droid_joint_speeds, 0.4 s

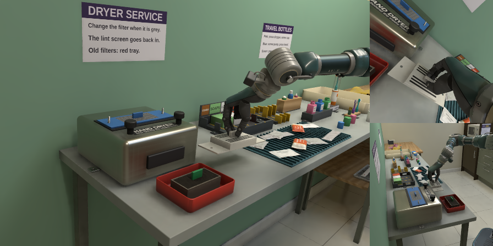R joints 102 101 -110 125 -131 68 -111, 410 -442 100, 0 -1 -100, 81 -58 0, 5, tips 15 36 124, 24 56 125, 6 55 125, -10 40 60, -21 40 54. Torso joints 705. Base. Camera 404 398 372, 17 -94 -30, -98 -20 8

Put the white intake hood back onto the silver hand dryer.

[0.15, -0.02, 0.52, 0.02, 0.42, 0.48, -0.29, 1.00, 0.000, 0.000, 0.000, 0.000, 0.000, 0.000, 0.000, 0.000, 0.000, 0.000, 0.002, -0.006, -0.001, 0.003, -0.005, 0.000, 0.000, 0.000, 0.000]
